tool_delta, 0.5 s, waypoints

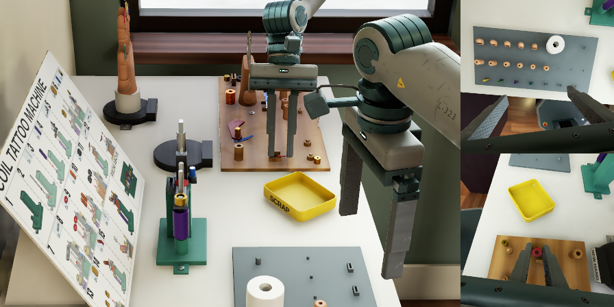R 107 740 1283, -3 84 -53, -100 0 4, 24. L 187 590 805, 0 100 0, -26 0 97, 128. Base. Camera 767, 1 50 86, 100 -1 0

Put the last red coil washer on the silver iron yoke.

R500500500500500500494 L500500500500500500500 B500500500
